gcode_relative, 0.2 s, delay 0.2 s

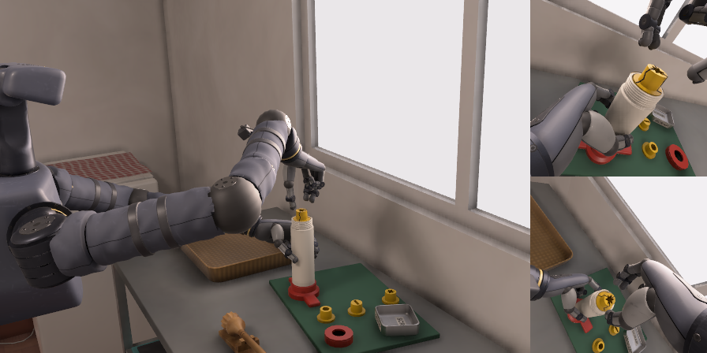R 637 -84 255, 0 0 -100, 91 41 0, 46, tips 15 16 124, 24 77 126, 6 77 126, -10 40 66, -21 39 60. L 639 -87 116, 15 -85 -50, -99 -17 -1, 44, tips 16 -15 124, 24 -72 125, 6 -75 125, -10 -43 56, -22 -42 51. Base. Camera 12 -1266 725, 39 87 -29, 90 -43 -5

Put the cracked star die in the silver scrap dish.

T1 G91 G1 X0.4 Y-0.2 Z-8.9 A0.0 B0.0 C0.0 S36.2
T1 M100 (thumb) 0.5 5.0 -0.5
T1 M100 (index) 0.1 -1.4 0.0
T2 G91 G1 X0.0 Y0.0 Z0.0 A0.0 B0.0 C0.0 S29.2
